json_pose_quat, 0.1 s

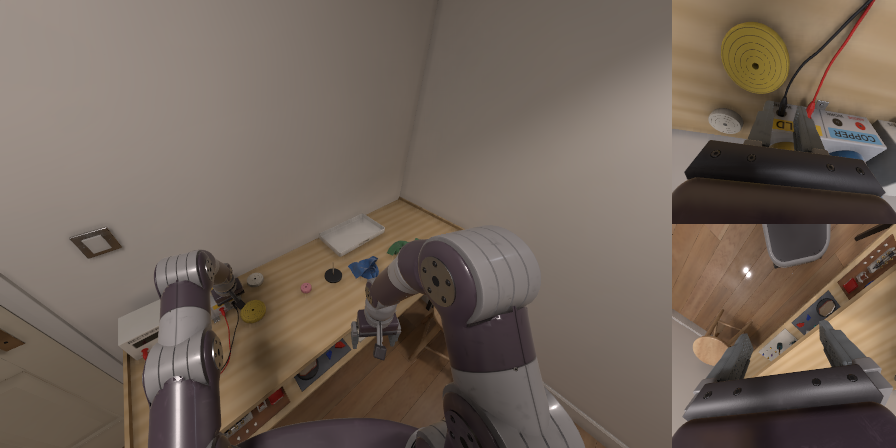R 325 -129 220, 0 0 -100, 0 100 0, 94. L 572 361 82, 19 12 -97, -56 83 -1, 30. Base. Camera 30 -5 859, 80 -5 -60, -7 -100 0
{"right": {"position": [0.325, -0.129, 0.220], "rotation": [0.001, 0.000, -1.000, 0.001], "gripper": 0.094}, "left": {"position": [0.572, 0.361, 0.082], "rotation": [0.110, -0.291, 0.950, 0.030], "gripper": 0.030}, "base": [0.000, 0.000, 0.000]}

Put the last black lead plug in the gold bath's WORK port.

{"right": {"rotation": [0.000, 0.000, -1.000, 0.001]}, "left": {"position": [0.550, 0.346, 0.123], "rotation": [0.069, -0.292, 0.954, 0.022]}}
